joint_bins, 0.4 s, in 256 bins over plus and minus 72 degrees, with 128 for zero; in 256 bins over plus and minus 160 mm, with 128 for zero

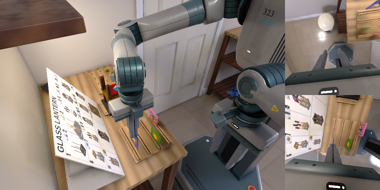R joints 72 24 -77 101 74 -98 160, 588 -76 132, 0 0 -100, -100 -5 0, 2. L joints 88 38 -94 138 85 -88 104, 407 142 178, 0 0 -100, 6 -100 0, 46. Torso joints 754. Base. Camera 719 265 630, -33 -67 -66, -90 45 -1

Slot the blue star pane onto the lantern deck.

135 142 133 135 138 122 122 0 128 128 128 128 128 128 128 91 129 128 128 128
